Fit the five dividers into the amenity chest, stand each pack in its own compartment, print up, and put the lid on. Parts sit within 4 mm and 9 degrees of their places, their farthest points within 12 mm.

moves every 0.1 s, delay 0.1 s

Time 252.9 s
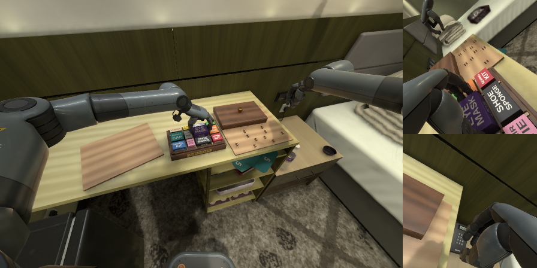C547 R609605398499600500501500600013t517532624i525562625m506562624r487540566e610538286 L501622371501600503404501473064t517495623i527414624m506414625r486457556e415554305

hold
hold
hold
R485500504t500497500i500502500m500502500 L500500500t500493500i500503500m500503499
R469501509t500492500i501508500m500508500 L500499500t500498500i500501500m500501500
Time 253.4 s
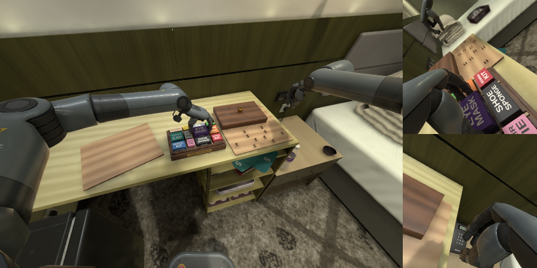C547 R607606399499600500501500600014t516532624i525562625m506562624r487540566e610538286 L501622371500600503404501473064t516495623i527414624m506414624r486457556e414554305

R455502513500501500500t500489500i501511500m500511500 L499499500t500501500i500499500m500499500
R448502515500502499500e481497519 Lt500501500i500498500m500499500
R445502516e478498519 Lt500502500i500498500m500498500
R445502515501501500500e476500521 L500497500t500502500i500498500m500497500
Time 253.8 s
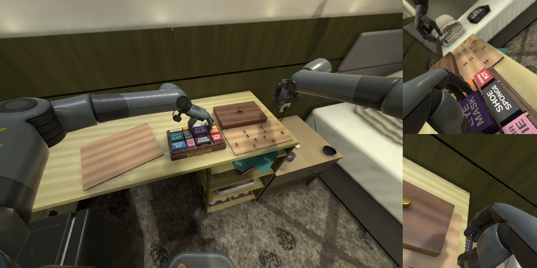C547 R589607404500600499503501600034t516522624i526572625m506572624r487540566e602538294 L501622370501600503404501473068t516496623i527412624m506412624r486457556e414554304

R447503515501502500500e474502520 L500487499t500504500i500497500m500496500
R448505515e471504520 L496474499500499500500t500502500i500497500r500501503
R449510514500502500500 L483468496500494500500r500501505
R453516513 L469469492500488500500t501499500r500501505
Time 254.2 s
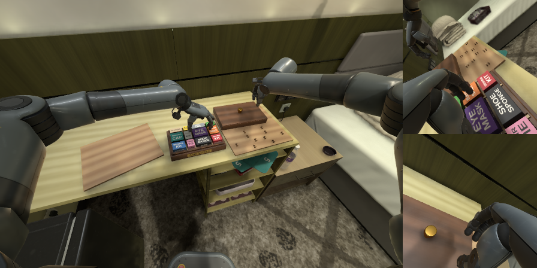C547 R563610411500600500505500600035t516521624i526573625m506573624r487540566e589541302 L498613370501600503405501470074t516499623i528409625m506408624r487458559e410549302

R467522508501501499500 L459479489499482500500r500501505e465477474
R483523504 L453488487499477500500r500501505e465477469
R496516501 L452494486499475500500r500501504e466485466
L453497486499475500500r500501503e469491465
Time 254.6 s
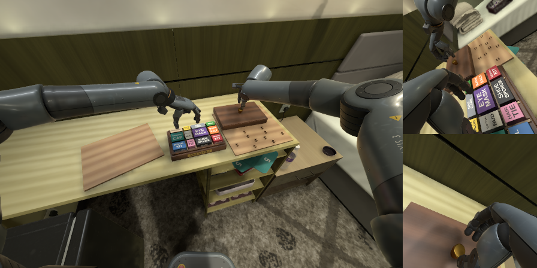C547 R554618413501600500506500600036t516521624i526573625m506573624r487540566e583546306 L479607364500600502419501441074t517498623i528409625m506408624r487459565e395541289

L452499486499475500500e473491464
L451499486499475500500
L451499487499475500500
L451499487499475500500
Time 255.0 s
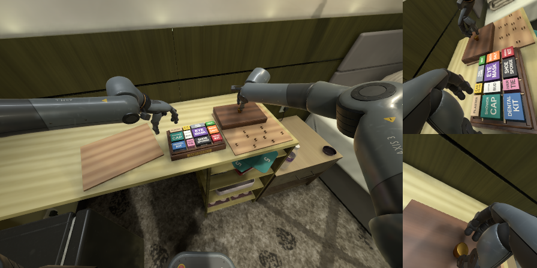C547 R554618413500600500506499600036t516521624i526573625m506573624r487540566e583546306 L458606359500600501446501416074t517498623i528409625m506408624r487460567e385538273

L451499487499475500500
R500500500 L451498487499475500500
L451498487499475501500
R500500500 L452498487499475500500
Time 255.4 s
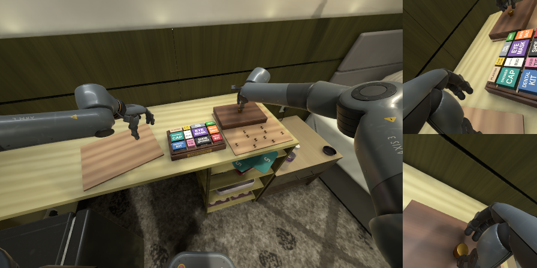C547 R554618414500600501506499600036t516521624i526573625m506573624r487540566e583546306 L439605354500600500477500403074t517498623i528409625m506408624r487460567e379535258

L453499487500478500500
L456499488500482500500
L465499490499488500500
L476499493
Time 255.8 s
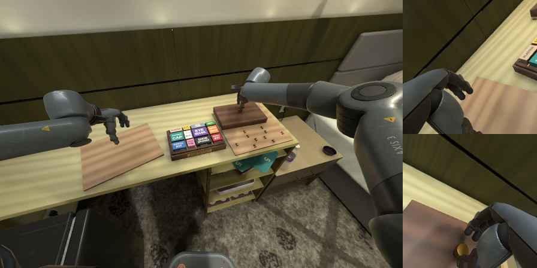C547 R554618414500600501506499600036t516521624i526573625m506573624r487540566e583546306 L418605348501600500508500400074t517498623i528409625m506408624r487460567e378532246

L488500497500498501500
L496500499
hold
hold
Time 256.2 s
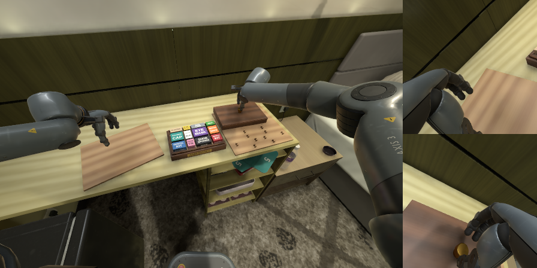C547 R554618414500600501506499600036t516521624i526573625m506573624r487540566e583546306 L414605347500600500510500401074t517498623i528409625m506408624r487460567e378531244

hold
hold
R500503499
R500508499499500501500
R501511500
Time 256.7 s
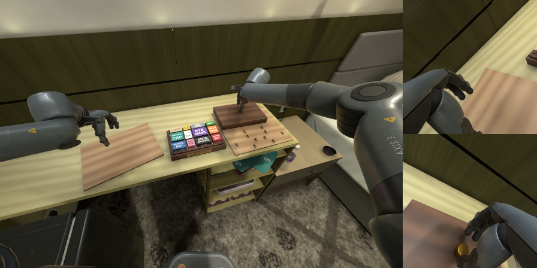C547 R554621413500600500506500600036t516521624i526573625m506573624r487540566e583547306 L414605347500600500510500401074t517498623i528409625m506408624r487460567e378531244

R500511500
R500509500
R500507500
R500504500
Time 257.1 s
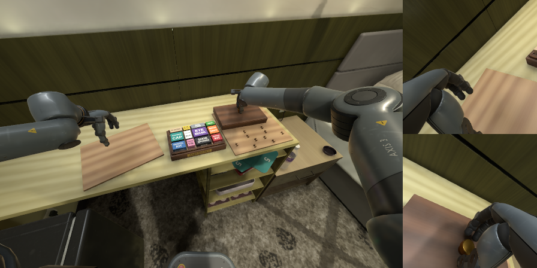C547 R554624413500600500506501600036t516521624i526573625m506573624r487540566e582550307 L414605347500600500510500401074t517498623i528409625m506408624r487460567e378531244

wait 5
L500500500
hold
hold
Rt500507500i500495500m500495500
hold
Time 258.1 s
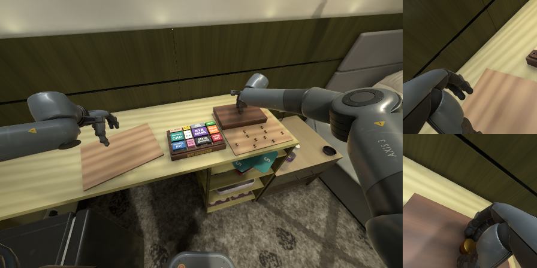C547 R554624413500600500506500600030t516524624i526570625m506570625r487540566e582550307 L414605347500600500510500401074t517498623i528409625m506408624r487460567e378531244

Rt500507500i500495500m500495500
Rt500502500i500495500m500495500
Rt500499500i500495500m500495500
Ri500495500m500495500
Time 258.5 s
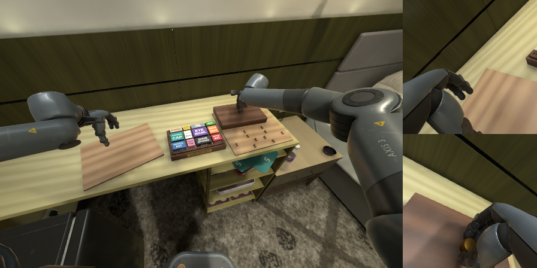C547 R554624413500600500506500600022t516527624i525565625m506566625r487540566e582550307 L414605347500600500510500401074t517498623i528409625m506408624r487460567e378531244

R499500500i500495500m500501500
Rt501503500i500499500m500499500
Rt502516496i500495498m500494498r500500499
Rt503526491i499490496m500488495r500500497
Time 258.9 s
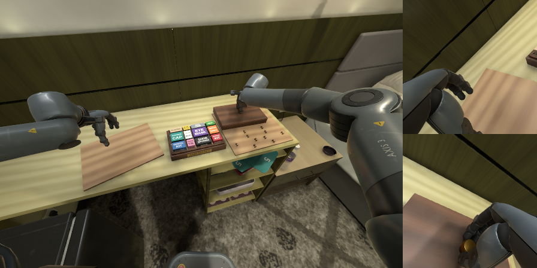C547 R554624413500600500506500600019t517527624i525563625m506564625r487540566e581550307 L414605347500600500510500401074t517498623i528409625m506408624r487460567e378531244

R500493500t502522493m500490496
R500482500t502524492i499489496m500489495r500500497
R498469499t502525491i499488496m500488495r500500497e504480497
R495460495t503528489i499486495m500486494r500500497
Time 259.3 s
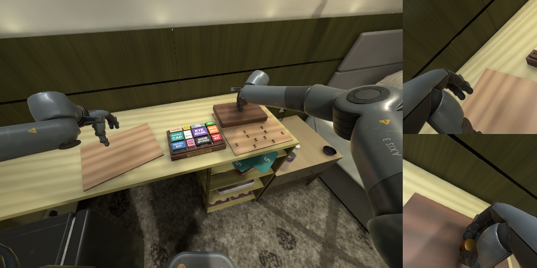C547 R553618413500600500506500600017t516529623i525563624m506563624r487540562e583546306 L414605347500600500510500401074t517498623i528409625m506408624r487460567e378531244

R487460489t504531487i499485494m500484492r500500497
R478468482t505532486i499484494r500500497
R471478478500499500500
R467488475r500501498
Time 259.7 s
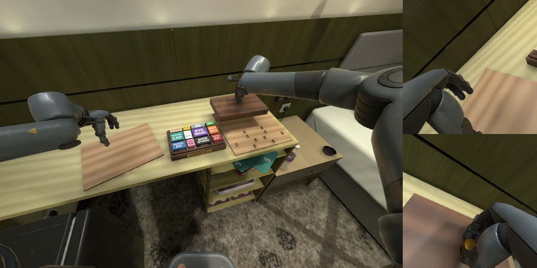C547 R545605407500600500506500600016t516530623i525562624m506564624r487540559e586537303 L414605347500600500510500401074t517498623i528409625m506408624r487460567e378531244

R465495474e500487497
R464498473500499500500e497489499
R464498473t504531487m500483492r500501499e496492500
R465499473499499500500e495494501
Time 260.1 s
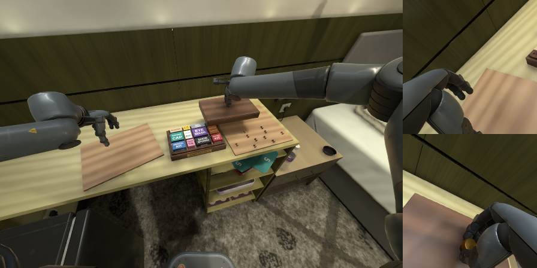C547 R529603395500600501505499600016t516530623i525562624m506564624r487541557e586532302 L414605347500600500510500401074t517498623i528409625m506408624r487460567e378531244

R465499473e493494502
R465500473e492495502
R464500473500499500500e490496503
R464499474e489496503
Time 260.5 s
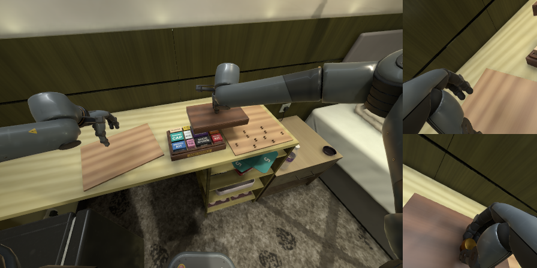C547 R514604383500600500504500600016t516530623i525562624m506563624r487542557e583530303 L414605347500600500510500401074t517498623i528409625m506408624r487460567e378531244

R465499473e486496504
R465501473499499500500e485499505
R466506475e483501506
R470514477e483506507
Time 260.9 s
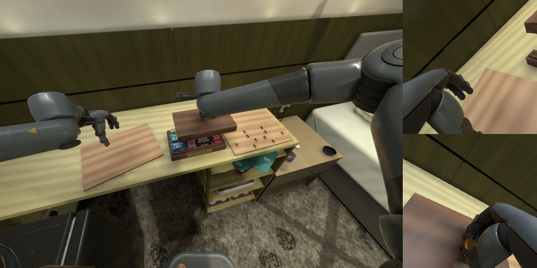C547 R499605372500600500503500600016t516530623i525562624m506563624r487542557e576530306 L414605347500600500510500401074t517498623i528409625m506408624r487460567e378531244

R478520483500499500500e486508506
R490522492e491511505
R499517498e497509503
R501508500e500504501
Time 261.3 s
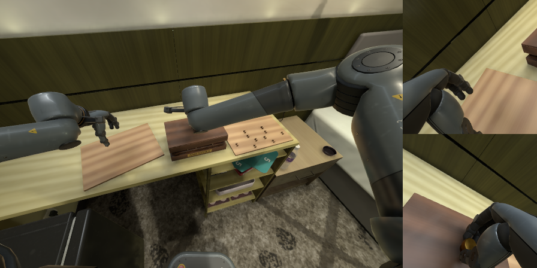C547 R493614368500600499502501600016t516530623i525562624m506563624r487542557e572534308 L415605347500600500510500401074t517498623i528409625m506408624r487460567e378531244

hold
hold
hold
R500500499501501500500
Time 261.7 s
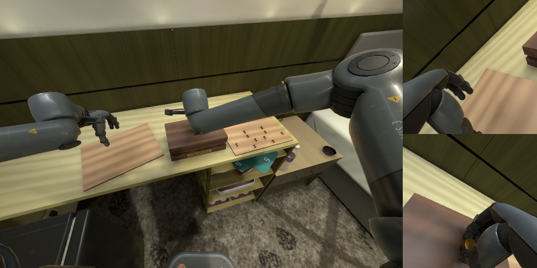C547 R493614368500600500502500600016t516530623i525562624m506563624r487542557e572534308 L414605347500600500510500401074t517498623i528409625m506408624r487460567e378531244

R500502499502501500500
R500505498502501499500
R500505499
R500505499
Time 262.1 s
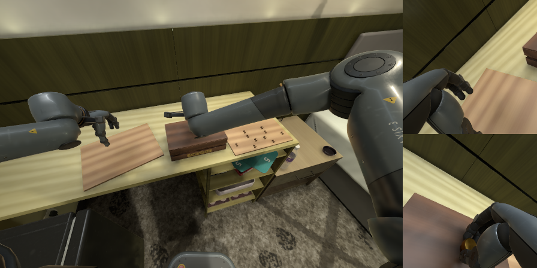C547 R493616367501600502503498600016t516530623i525562624m506563624r487542557e571535308 L414605347500600500510500401074t517498623i528409625m506408624r487460567e378531244

R500504500
R500505500
R501505500
R500504499
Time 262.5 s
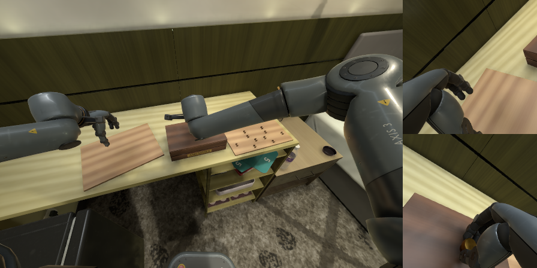C547 R493619367501600502503498600016t516530623i525562624m506563624r487542557e571537308 L414605347500600500510500401074t517498623i528409625m506408624r487460567e378531244

R500504499
R500506499
R500508499
R500509499
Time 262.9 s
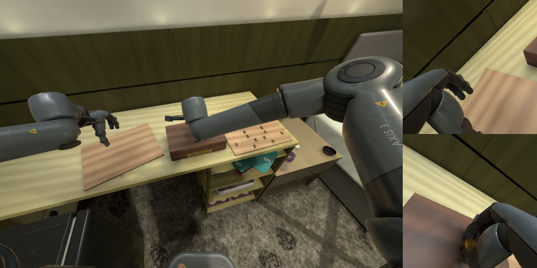C547 R493619368500600503503497600016t516530623i525562624m506564624r487542557e571538309 L414605347500600500510500401074t517498623i528409625m506408624r487460567e378531245

hold
R500500501500500500500
hold
hold
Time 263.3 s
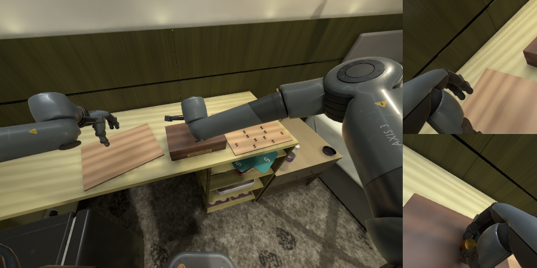C547 R493619368500600503503497600016t516530623i525562624m506563624r487542557e571537309 L414605347500600500510500401074t517498623i528409625m506408624r487460567e378531244

hold
hold
hold
R501500499499500500500t504528490i499485495m500484493r500501500
Rt502513496i499493498m500493497
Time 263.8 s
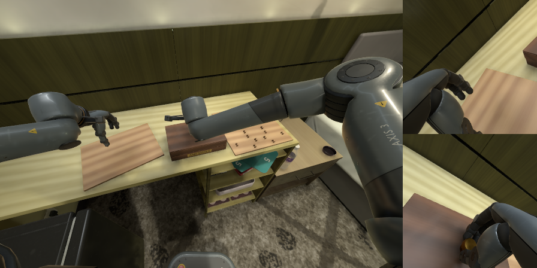C547 R493619368500600502503498600016t516530623i525562624m506563624r487542557e571537309 L414605347500600500510500401074t517498623i528409625m506408624r487460567e378531244

Rt500499500i500500499m500500501r500499500
Ri500501500m500501500r500499500
Rt500499500i500502500m500502500
R500498499t500499499i500502500m500502499
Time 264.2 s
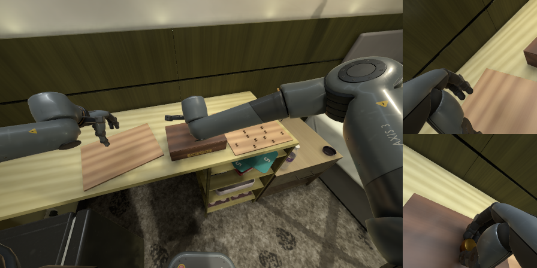C547 R493619367500600502503498600021t516527623i525564624m506565625r487542557e571537309 L414605347500600500510500401074t517498623i528409625m506408624r487460567e378531244

R500487500t500497500i500504500m500504500
R501474500t500491500i501510500m500510500r500499504
R504462498t500490500i501511500m500510500r500498506
R509456495r500498506e513474490
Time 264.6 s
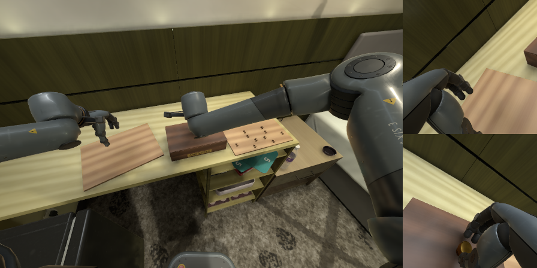C547 R494609367500600502503498600038t516520623i526574624m506574625r487540560e574533307 L414605347500600500510500401074t517498623i528409625m506408624r487460567e378531244

R517458492r500500506e519473486
R523465489
R522475490
R517483492t501500501r500500501
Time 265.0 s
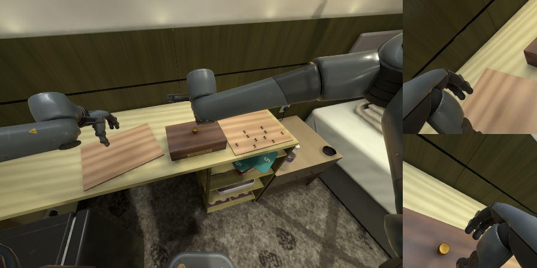C547 R501595364500600502503498600044t516516623i526577624m506577625r487540566e583523301 L414605347500600500510500401074t517498623i528409625m506408624r487460567e378531244

R509492496
hold
hold
hold
